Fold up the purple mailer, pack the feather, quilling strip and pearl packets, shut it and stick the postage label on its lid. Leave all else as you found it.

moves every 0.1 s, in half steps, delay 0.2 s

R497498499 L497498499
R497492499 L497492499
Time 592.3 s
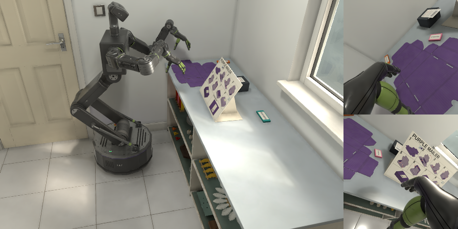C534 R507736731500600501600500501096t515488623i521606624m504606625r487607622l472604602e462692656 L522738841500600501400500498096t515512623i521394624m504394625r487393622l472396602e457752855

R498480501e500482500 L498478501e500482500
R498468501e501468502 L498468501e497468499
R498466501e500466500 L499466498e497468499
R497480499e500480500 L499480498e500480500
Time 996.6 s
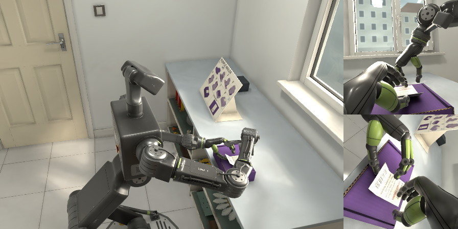C534 R596762532525595481497521598031t515524624i521570626m504570625r488571622l472573609e559714449 L575759541570553452430564469033t515478624i521430625m504430625r488430622l472427609e464769599

hold
Ri500503500
Lt499499500
Ri500504501
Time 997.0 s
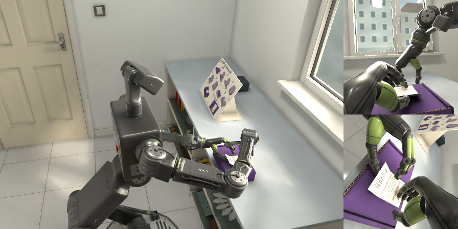C534 R596763532525595482497520598030t515524624i521567625m504570625r488571622l472573609e559715449 L575759541570553452430564469033t515478624i521430625m504430625r488430622l472427609e464769599

L496498500501500502500
Ri500505502 L492500498e501494511
L490502499
Ri501506501 L490502499t499499501
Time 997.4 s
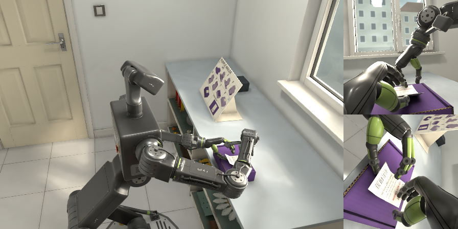C534 R596763532525595482497520598030t515524624i521568625m504570625r488571622l472573609e559715449 L575759541569554453429564470033t515478624i521430625m504430625r488430622l472427609e464769599

L490502499499500503500
L490500499
Lt501501500
Ri500506502
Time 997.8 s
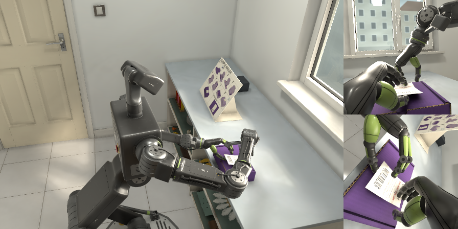C534 R596763532525595482497520598030t515524624i521568625m504570625r488571622l472573609e559715449 L573760540569555453429563469031t514476625i521430625m504430625r488430622l472427609e463768600

Lt501500500
Ri500506502 L499498498
Ri501507501 L499498498
L493500499
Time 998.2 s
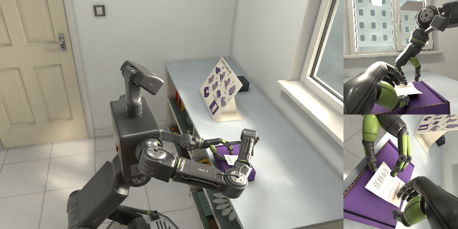C534 R596763532525595482497520598030t515524624i521568625m504570625r488571622l472573609e559715449 L573760540569555453429563469032t514476625i521430625m504430625r488430622l472427609e463768600

Ri501508501 L486500499
L484498500
L482498501
Ri500508501 L483496502
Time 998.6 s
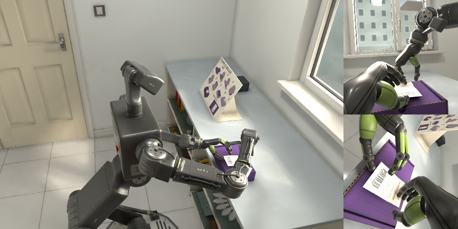C534 R596763532525595482497520598030t515524624i521569625m504570625r488571622l472573609e559715449 L571760540569555452429563469031t515476625i521430625m504430625r488430622l472427609e461768600

L485494501
hold
Ri500509501
hold
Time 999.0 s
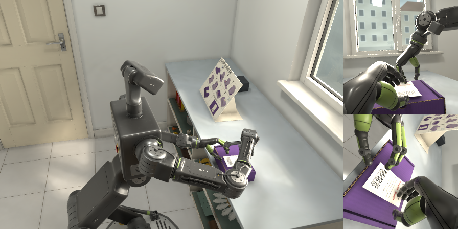C534 R596763532525595482497520598030t515524624i521569625m504570625r488571622l472573609e559715449 L568760540569555453429563469031t515476625i521430625m504430625r488430622l472427609e459768601

hold
Ri501509502 L498498501
R499506498 L496496502t500503499i500498500m500498500r500497500l500498500
R499496498 L484488509
R495488498 L473478517t500505500i500496500m500496500r500495500l500496500
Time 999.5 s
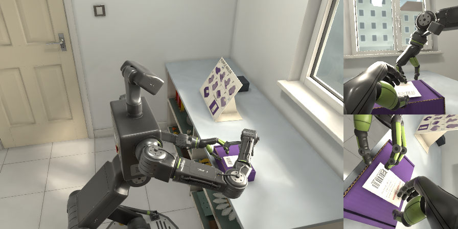C534 R596763532525595482497520598031t515524624i521569625m504570625r488571622l472573609e559715449 L568760540569555453429563470031t515476625i521430625m504430625r488430622l472427609e459768602

R475490504 L467472520
R456496508i500499500 L466472521t501505500i500495500m500495500r500495500l500495500
R466508505i499494499 L469474523501500497500
R487516500i499493499 L474476528t500505500i500495500m500496500r500496500l500496500e484472543
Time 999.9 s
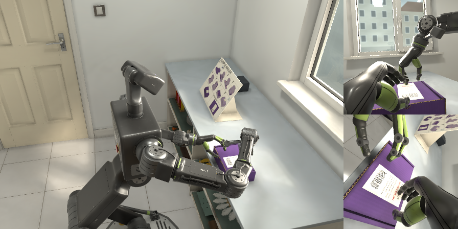C534 R594762532525595481497520598035t515524624i522578627m504570625r488571622l472573609e559714449 L563756543569555453429563469040t514480625i521426625m504426625r488425622l472423609e455766606

R497512499i500495499 L481480533503500496500m500497500l500497500e487466548
Ri501496499 L486482537t500505500i500495500m500495500r500495500l500495500e485466544
L490484540504502495500e481466540
R499506494 L491486543505502493500t500505500i500495500m500495500r500495500l500496500e478464539
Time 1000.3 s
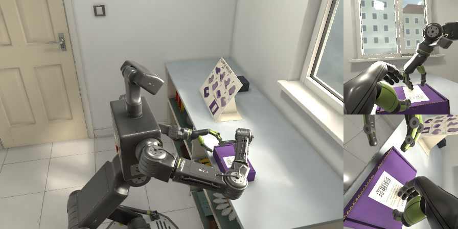C534 R590763533525595482497520598032t515524624i520572626m504570625r488571622l472573609e559715448 L557751550570554453430565470050t515486624i521421625m504421625r488420622l472418609e451760615

R499496494 L493486547505500493500l501499501
R494486494 L493486547503500494500t500505500i500496500m500495500r500496500l500496500
R473486492i500500501 L495488546503500494500i500497500r500497500l500499500e476468527
R453494489i500501501 L493488547505500493500t500505500i500495500m500495500r500495500l500495499e477464528
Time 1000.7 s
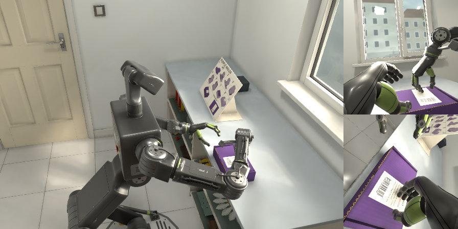C534 R590763533525595481497520598030t515524624i521569625m504570625r488571622l472573609e559716448 L556748560572553455433569473061t515491624i521415625m504415625r488415622l473413609e447753623

R465510489 L493488547505500493500e475470520
R486516496 L495488546505500493500t500505500i500495500m500495500r500495500l500495499e473478512
R497512499 L496488548503500494500l500497499e472484506
L497488549504500495500t500505500i500495500m500495500r500495500l500496498e469490501
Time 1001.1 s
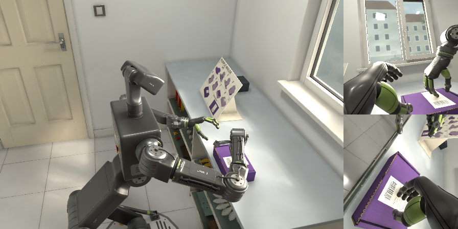C534 R583763531525595481497521598031t515524624i521570626m504570625r488571622l472573609e558716445 L554746570574550456436573475071t515496625i521410625m504410625r488410622l473408608e441745629

Ri500503500 L496488548505500493500e470498496
R500504496 L495488546505500493500t500505500i500495500m500495500r500495500l499495498e470504491
R500494496i500504500 L495488546505500493500l499495498
R495486496i500504501 L495486546505500493500t500505500i500496500m500495500r500495500l499494497
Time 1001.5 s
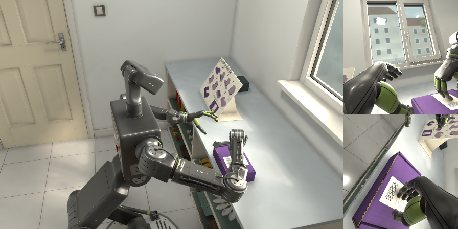C534 R583763532525595481497520598030t515524624i521567625m504570625r488571622l472573609e558716445 L554743582577548457440577478082t515501625i521405625m504405625r488404622l473406607e434743629

R473486492 L495486546503500494500m500497500
R450494488i500499500 L495486546505500493500t500504499i500496500m500496500r500496500l500496498
R463508490e497500486 L493486547505500493500m500497500
R486518496 L493488547505500493500t500504499i500496499m500495500r500495500l499495497
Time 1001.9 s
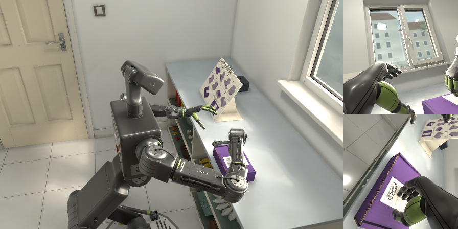C534 R581762531525595481497521598032t515524624i521572626m504570625r488571622l472573609e558715444 L553741592579546459443580481093t515507624i521399625m504399626r488399622l473401605e429746626

R499512498 L495488546503500494500
R499506498 L496488543503500494500
L498492526
R500502496 L499496507502500499500
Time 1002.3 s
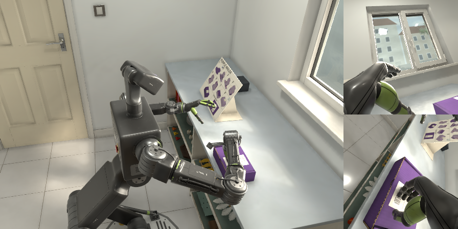C534 R576764530525595481497520598030t515524624i521569625m504570625r488571622l472573609e557716442 L552738603581543460448584484096t515512623i522394624m504394626r488393622l472398604e427751621

R500488496i500503501
R503474494
R520466482
R538466470i500499500
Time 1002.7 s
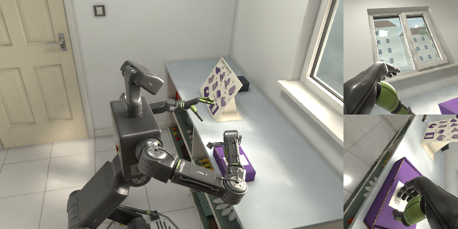C534 R576763530525595481497521598031t515524624i521570625m504570625r488571622l472573609e558716442 L552738607582542461449585486096t515512623i522394624m504394626r488393622l472399604e427752620

R546466464
R547468461
R547468461
R543470466
